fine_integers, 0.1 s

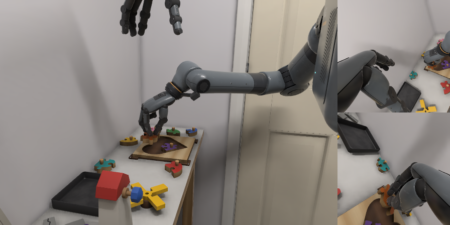R 560 -182 93, 14 -5 -99, 78 62 8, 2, tips 17 36 123, 24 53 124, 6 56 125, -14 43 56. L 450 -3 402, 0 0 -100, -96 26 0, 96, tips 17 13 122, 29 -106 123, 6 -107 125, -18 -107 121. Base. Camera 181 509 376, 41 -87 -27, -91 -42 1
55962,-18224,9315,12998,26887,204,156,1660,3641,12343,2402,5301,12437,560,5593,12488,-1360,4322,5615,44993,-255,40241,19075,-24956,32,9600,1684,1267,12194,2906,-10600,12348,560,-10692,12459,-1799,-10701,12100,0,0,0

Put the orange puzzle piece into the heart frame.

56254,-19925,9281,17518,23808,749,0,1761,4583,12068,2398,4865,12272,560,5037,12246,-1341,4332,5616,45009,-227,40253,19063,-24967,48,9600,1685,1263,12196,2906,-10597,12349,560,-10689,12460,-1799,-10703,12099,-3,-1,-3
